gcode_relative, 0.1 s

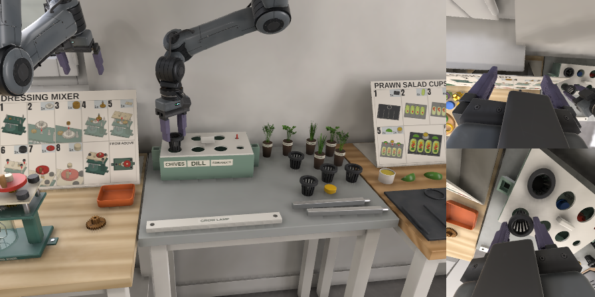R 288 -8 144, 0 0 -100, 70 -71 0, 51. L 357 270 332, 34 0 -94, 0 -100 0, 94. Base. Camera -758 -154 617, 89 -1 -45, 0 -100 1

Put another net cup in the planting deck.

T1 G91 G1 X-0.1 Y-0.1 Z-7.5 A0.3 B-0.1 C0.0 S48.3
